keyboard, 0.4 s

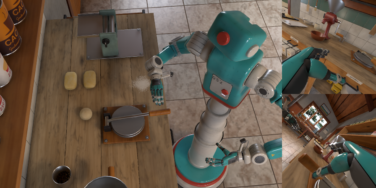R 63 1088 669, 14 70 -70, -3 -70 -71, 63, tips 10 -8 81, 14 69 82, 3 70 83, -8 70 80, -19 69 68. L 255 1130 462, -77 25 58, 60 -2 80, 63, tips 10 8 81, 14 -69 82, 3 -70 83, -8 -70 80, -19 -69 68. Camera 1221, -1 84 54, 100 2 0

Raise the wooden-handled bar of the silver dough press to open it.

R> f15 L> d1 f14
